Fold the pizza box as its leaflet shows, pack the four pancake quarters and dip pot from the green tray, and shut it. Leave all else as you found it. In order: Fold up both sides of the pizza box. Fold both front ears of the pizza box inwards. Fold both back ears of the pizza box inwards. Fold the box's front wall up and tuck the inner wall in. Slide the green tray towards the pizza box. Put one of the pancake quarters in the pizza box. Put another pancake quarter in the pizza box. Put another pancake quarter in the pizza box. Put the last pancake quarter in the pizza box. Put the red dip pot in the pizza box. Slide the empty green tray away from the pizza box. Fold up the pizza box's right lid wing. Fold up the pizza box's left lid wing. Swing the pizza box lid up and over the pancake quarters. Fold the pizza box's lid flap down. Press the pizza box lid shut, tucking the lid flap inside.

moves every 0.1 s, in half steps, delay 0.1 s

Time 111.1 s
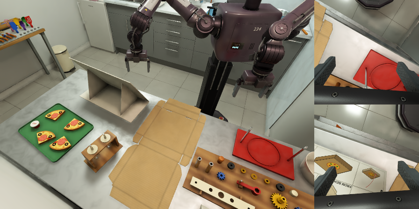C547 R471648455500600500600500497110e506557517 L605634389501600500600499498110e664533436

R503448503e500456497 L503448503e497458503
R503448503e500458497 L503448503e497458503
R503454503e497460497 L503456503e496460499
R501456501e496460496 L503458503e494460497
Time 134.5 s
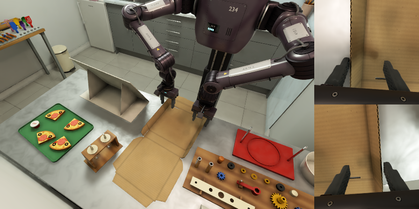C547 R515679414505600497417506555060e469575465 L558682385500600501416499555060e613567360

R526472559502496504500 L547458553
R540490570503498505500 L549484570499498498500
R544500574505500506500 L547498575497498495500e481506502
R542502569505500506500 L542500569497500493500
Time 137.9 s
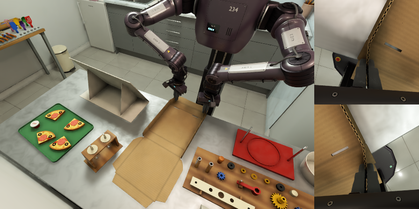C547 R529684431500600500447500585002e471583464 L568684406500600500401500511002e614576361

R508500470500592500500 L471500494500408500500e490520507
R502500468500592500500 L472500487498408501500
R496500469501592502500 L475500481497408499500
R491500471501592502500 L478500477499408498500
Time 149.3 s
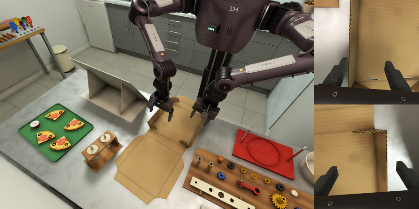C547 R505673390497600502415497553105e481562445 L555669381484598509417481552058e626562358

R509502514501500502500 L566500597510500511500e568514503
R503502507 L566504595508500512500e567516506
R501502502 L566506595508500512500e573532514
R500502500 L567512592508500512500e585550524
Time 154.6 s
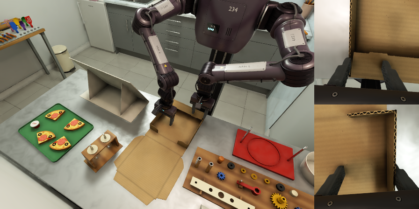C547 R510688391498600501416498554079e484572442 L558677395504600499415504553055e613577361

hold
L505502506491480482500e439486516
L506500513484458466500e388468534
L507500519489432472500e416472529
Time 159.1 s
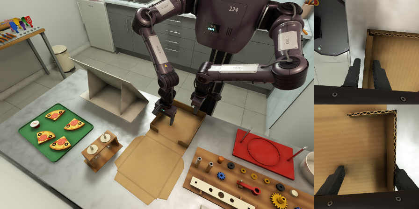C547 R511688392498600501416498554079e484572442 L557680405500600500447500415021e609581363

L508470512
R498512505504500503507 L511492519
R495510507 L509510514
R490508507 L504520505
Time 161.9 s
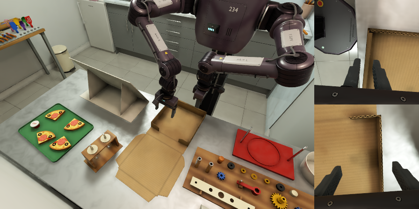C547 R510674395496600502416496554090e480563446 L558672407500600500447500415021e609577362

R503500501
hold
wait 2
R494480505499488498495 L517470470500522500537e519444489
R487460511499478498500 L533438435500546500538e554408479
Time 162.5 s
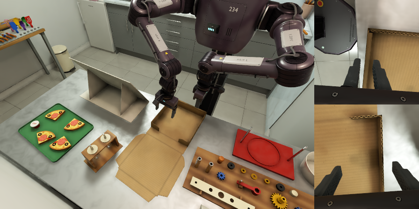C547 R511674395496600502415496553090e480563446 L559671407500600500445501417021e609577362

R485458514499474498500 L544424421501558502500e583414483
R485466516502472499500 L550428420501564502500e599436490
R483466515502470499500e493468517 L557432420500566500500e599446499
R483466515501468497495 L563436419499568498500
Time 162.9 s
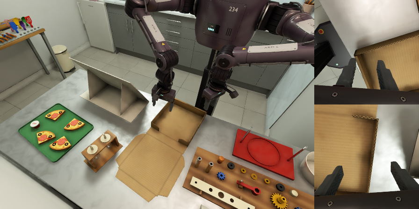C547 R507666398497600502406497534085e477557450 L568655389500600500414500449044e626559359

R480464514499466498500 L568440421500572500500
R477464518499466498495 L575446424500576500500
R477462518499466498500 L585454428498576501500
R480462518499466498495 L591462432498578501500
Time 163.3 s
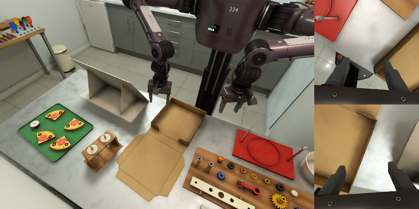C547 R502658401499600501400499509075e475549456 L584643371500600501400500501059e651551362

R480462518499466498500 L596472436497578499500e590504543
R479464517499468498495 L595482443497574499500
R486478511499480498500 L560490467499546498500
R495494504500492500495 L520496490499516498500
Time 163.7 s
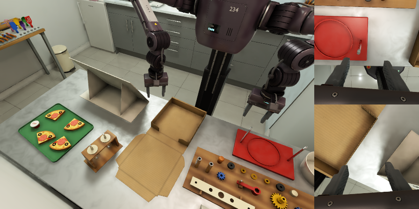C547 R498650404500600499401500484065e472543463 L604637358499600501415499552059e673553373

L497498499499504498500
R496502502502500499495
hold
R502498504500502500495
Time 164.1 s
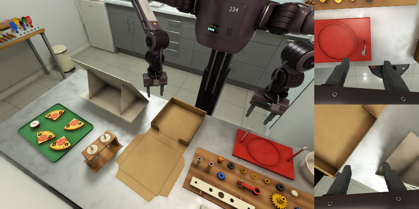C547 R497650404500600500402501482055e472543464 L604637357500600501417500556059e674553374

hold
R502498504498500501495
hold
R499500503500500500495
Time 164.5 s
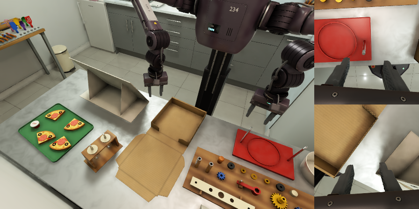C547 R498650404500600500401500483045e472543464 L605637357500600500417500556059e674554374

hold
R499500503500500500495
hold
R499498503500500500495 B499498502
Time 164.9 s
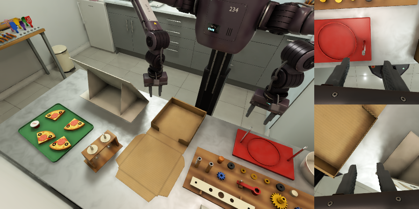C547 R498650404500600500401500483035e472543464 L605637357500600500417500556059e674553374

B497493509
R500498504500500500495 B495484519
B493474530
B490465540
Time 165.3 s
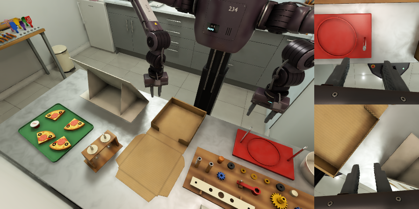C547 R498650403500600501402500479025e471543463 L607638361500600501415500552059e675553379

L495496509 B487457549
B486450557
B485445564
R500500500 B485441569
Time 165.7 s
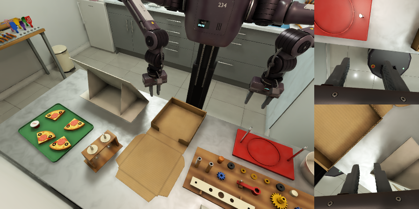C547 R497649405500600500407500464025e461543460 L611637381500600500408500538059e676553406

B484438573
B484435575
B483435576
B484435575
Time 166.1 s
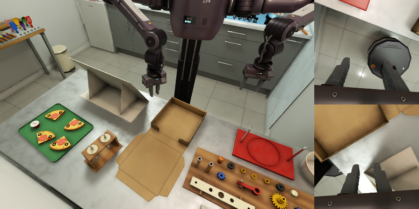C547 R496650406500600500417500444025e450543451 L613637408500600500401500516059e671553446

B484437573
B485441569
B485446564
B487452557
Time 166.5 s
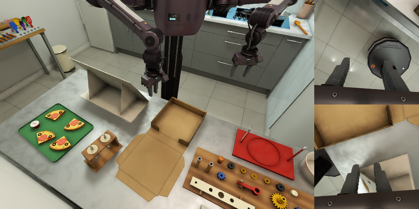C547 R494650406500600500432500427025e440543440 L608637434500600500400500494059e656554484

B489459549
B490466539
B492475529
B495484519
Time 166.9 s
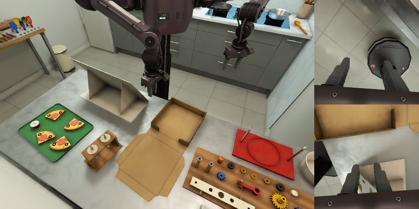C547 R493650406500600500443500418025e434543431 L602637449500600500402500480059e641553508

B498493509
hold
hold
hold
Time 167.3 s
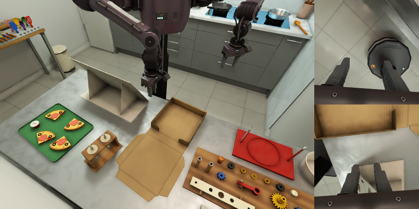C547 R494650406500600500445500417025e433543429 L601637452500600500402500478059e637553514

hold
hold
hold
hold
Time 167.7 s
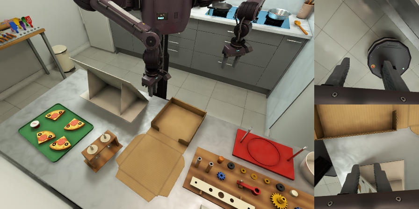C547 R494650406500600500445500417025e433543429 L601637452500600500402500478059e638554514

hold
hold
R499502502 L499502502
R497512503e503516499 L497512503e500512496
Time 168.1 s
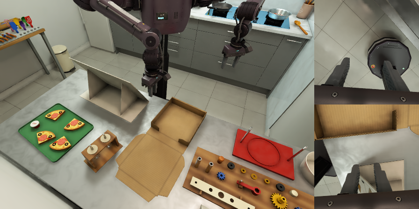C547 R494650406500600500445500417025e433543429 L601637452500600500402500478059e637554514

R497528503e503532499 L497528503e500530496
R497542501e503544497 L497540501e498540493
R498550499e506548496 L498548499e498540493
R497550501e505548498 L497548501e498542493
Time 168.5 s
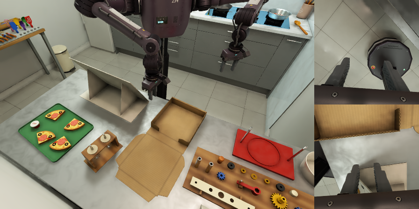C547 R494657406500600500445500417025e433549429 L601645452500600500402500478059e637559514

R497542503e503544499 L499542502e500544496
R499532504e502538501 L499532504e499538497
R499516502e501526503 L497518503e499528497
hold
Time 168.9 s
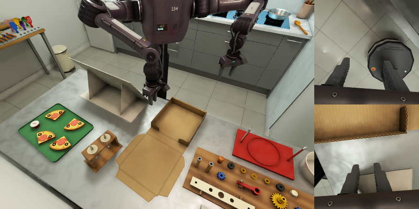C547 R494666406500600500445500417025e433558429 L601654452500600500402500478059e637569514

R497498501
hold
hold
R496496494
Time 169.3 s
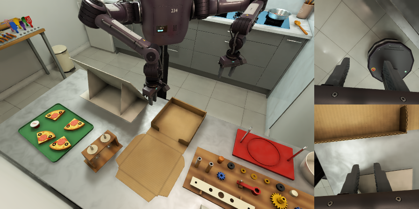C547 R494666406500600500445500417025e433559429 L601654452500600500402500478059e637570514

R490468460
R481440420
R471428401
R462432402
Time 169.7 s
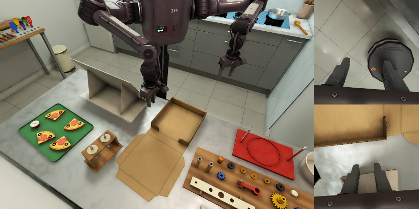C547 R491658394500600500445500417025e433557430 L601654452500600500402500478059e637570514

R448438407500498500500
R433444412
R413460426
R393478444e478508502
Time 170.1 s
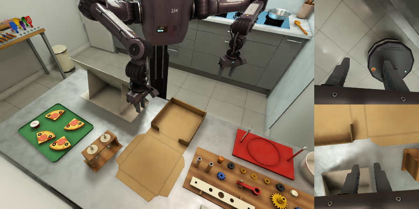C547 R479645373500600501445501416025e435552431 L601654452500600500402500478059e637570514

R379500469
R376518489
R378530507498498499500e433530517
R381540521e427536523
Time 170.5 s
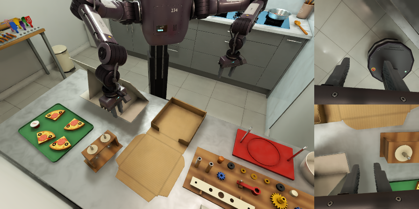C547 R453646367500600500446500416025e426554433 L601654452500600500402500478059e637570514

R385548531e427544528
R390550537e432544532
R392554542e437544536
R397556546e439548541
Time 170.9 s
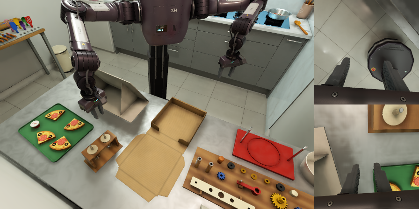C547 R428657374501600500446500416025e408563441 L601654452500600500402500478059e637570514

R405560547e448548540
R415564544e461544534
R444572530e482544514
R472574517e499540497
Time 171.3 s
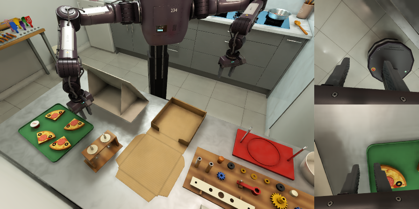C547 R408671383500600500446500416025e396573451 L601654452500600500402500478059e637570514

R491548507e502524494
hold
hold
hold
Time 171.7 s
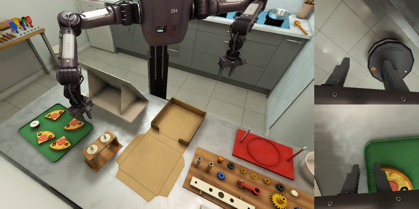C547 R406680384500600500446500416025e395579451 L601654452500600501402500478059e637570514

hold
hold
hold
R502498501
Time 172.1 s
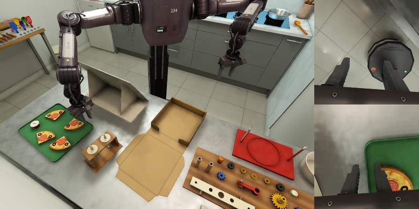C547 R406679384500600500446500416025e395578451 L601654452500600500402500478059e637570514

hold
hold
hold
R503516503500498500496 L501498503
R507534503
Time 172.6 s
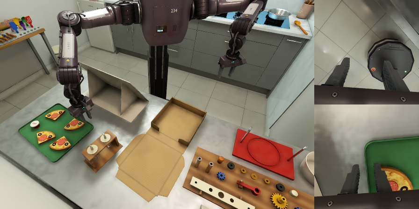C547 R406679384500600500446500416025e395578451 L601654452500600500402500478059e637570514

R506536502499498502495
R502528501499500502500
R501514503
R501502503500500500496
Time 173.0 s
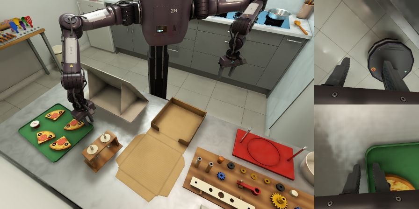C547 R407687384500600500447500415020e397581449 L601654452500600500402500478059e637570514

hold
R501498503500500500495
hold
R499498502500500500497
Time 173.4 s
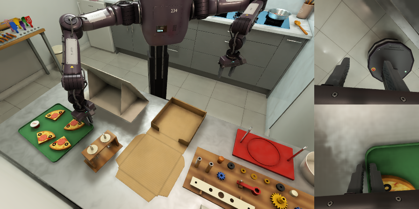C547 R407687384500600500447500415011e397581448 L601654452500600500402500478059e637570514

hold
R501498503500500500497
hold
hold
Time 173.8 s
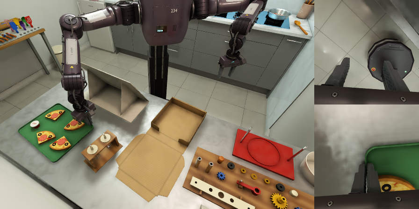C547 R407687384500600500447500415003e397581448 L601654452500600500402500478059e637570514

hold
R509498505
R518498509500500500505
R531498514
R542498518
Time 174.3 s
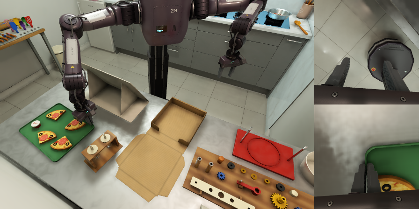C547 R408687384500600500447500415003e397581449 L601654452500600500402500478059e637570514

R552498522
R555498523
R557498524
R558498522
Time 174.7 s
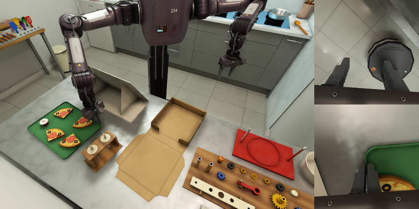C547 R419687388499600500447500415003e397581449 L601654452500600500402500478059e637570514

R554498521
R549498519
R539498517
R529498513
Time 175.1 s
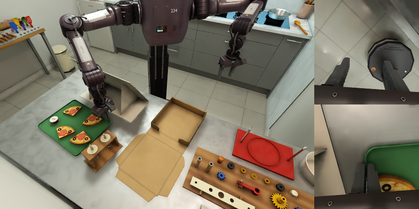C547 R430687392499600500447500415003e398581448 L601654452500600500402500478059e637570514

R520498510
R513498505498500499515
R507498503
hold
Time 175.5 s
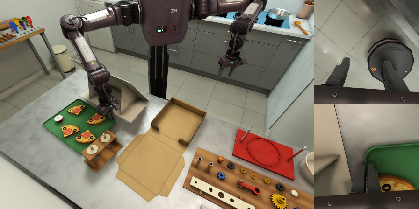C547 R435687394499600500447500415003e398581447 L601654452500600500402500478059e637570514

hold
hold
hold
hold
hold
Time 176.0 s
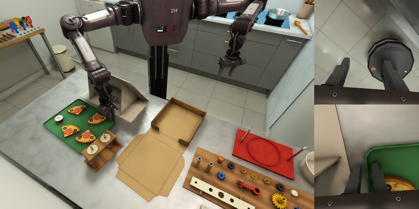C547 R436687394500600500447500415018e398581447 L601654452500600500402500478059e637570514

R497498503
hold
hold
hold
R499446502
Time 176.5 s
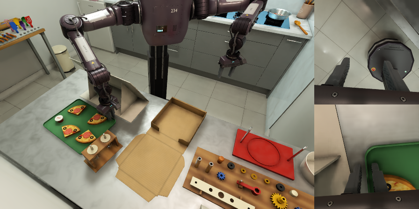C547 R435687394500600500447500415018e398581448 L601654452500600500402500478059e637570514

R494398498500502500540e487466517
R461408483500508500540
R424446469500518500540
R399478457502524501540
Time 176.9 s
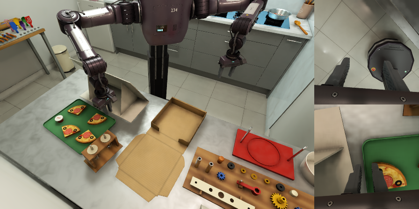C547 R432672393500600499445499417018e395577451 L601654452500600500402500478059e637570514

R388494451503526499540
R384500449500526500540
R386498450499526502540
R392498452499526502538
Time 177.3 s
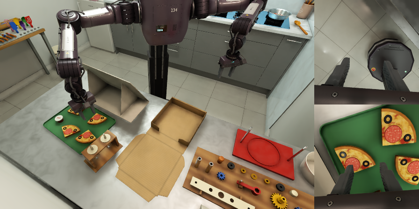C547 R408670382500600501430501429053e395577451 L601654452500600501402500478059e637570514

R399502455500524500500e553508441
R429530468498518499500e554520448
R464558482
R486552497499502502500
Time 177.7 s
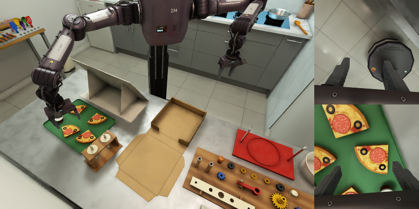C547 R387672372501600501418501442091e405580441 L601654452500600500402500478059e637570514

R497522503
hold
hold
hold
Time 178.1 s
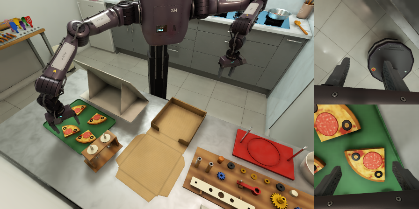C547 R385680371501600501418501443091e408584439 L601654452500600500402500478059e637570514

hold
R503498503
R505498504
hold
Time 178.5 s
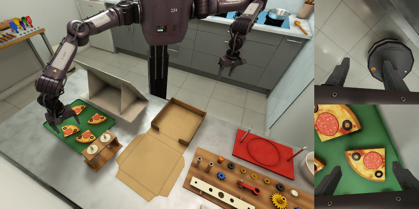C547 R385680371500600500418501443091e408584439 L601654452500600500402500478059e637570514

hold
R500514504499502502497
R498532506499504502500
R499536504
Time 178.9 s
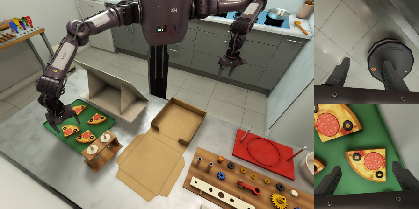C547 R386681372500600500418500443091e408584439 L601654452500600500402500478059e637570514

R501528503
R501514503498500499497
hold
R502496505500500500497
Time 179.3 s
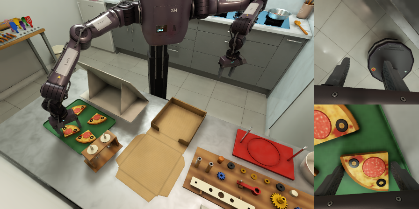C547 R385687371500600500417500444085e409588438 L601654452500600501402500478059e637570514

hold
R500498504499500502497
R500498504
R500498504500500500497
